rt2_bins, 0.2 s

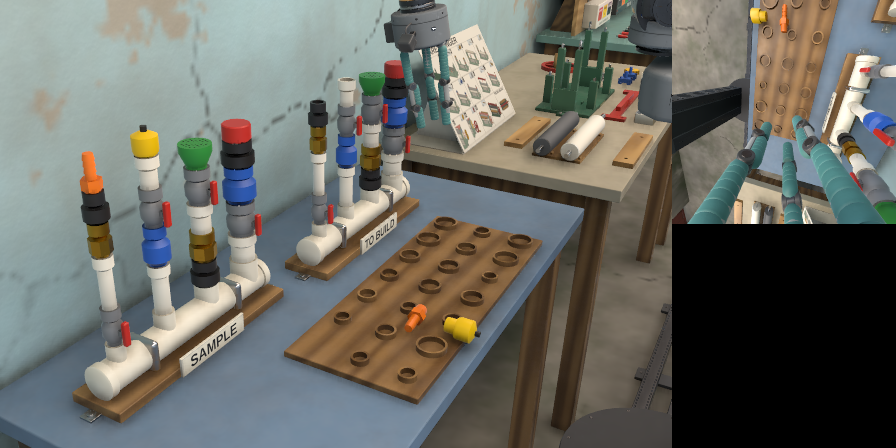R 496 246 1069, -18 -6 -98, 61 78 -16, 38. Base. Camera -55 1526 1504, 46 -78 -43, -86 -51 0

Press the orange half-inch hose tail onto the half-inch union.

0 111 155 111 128 131 155 178 128 128 128
